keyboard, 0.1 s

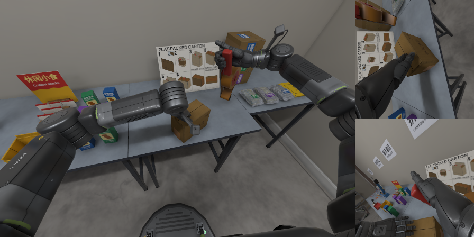R 149 243 498, -88 32 -36, -41 -11 91, 0, tips 64 97 79, 22 46 84, 5 44 80, -12 44 77, -29 54 81. L -25 429 350, -47 88 9, -65 -28 -71, 29, tips 55 -104 74, 27 -143 97, 4 -153 102, -18 -144 97, -40 -123 85. Base. Head -6 46. Camera 1373, 0 75 66, 100 0 0

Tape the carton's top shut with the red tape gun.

R> a1 r2 w7 k3 e2 j5 middle 0 -1 -1 L> x15
